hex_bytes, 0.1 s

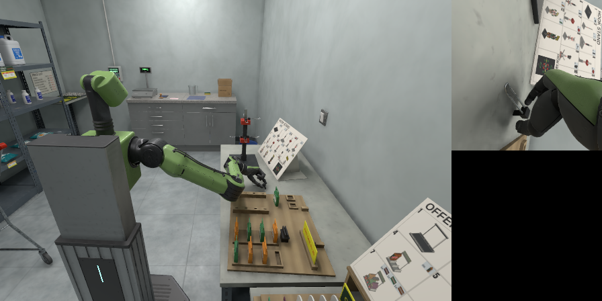R 218 700 1082, 68 59 -44, 54 0 84, 20, tips 15 22 124, 15 72 126, 6 44 74, -10 41 66. Base. Camera 1579, 0 42 91, 100 -1 0

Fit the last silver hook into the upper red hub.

800800800800800800D3780081A8008027CF801800800800800800800800800800
